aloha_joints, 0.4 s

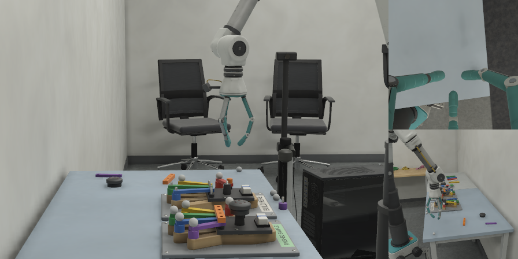R joints 58 115 -117 106 -92 32 -28, 87 -573 107, 0 0 -100, -96 -28 0, 31, tips 0 -22 200, 19 11 200, -19 11 199. Torso joints 532. Base. Camera 1352 867 458, -60 -78 -16, -79 61 0
[1.013, 2.013, -2.046, 1.859, -1.605, 0.562, -0.481, 0.18, 0.000, -0.022, 0.200, 0.019, 0.011, 0.200, -0.019, 0.011, 0.199, 0.532, 0.000, 0.000, 0.000]

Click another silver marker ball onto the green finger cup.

[1.094, 1.974, -2.313, 1.706, -1.441, 0.381, -0.613, 0.18, 0.000, -0.022, 0.200, 0.018, 0.011, 0.199, -0.019, 0.011, 0.199, 0.531, 0.000, 0.000, 0.000]
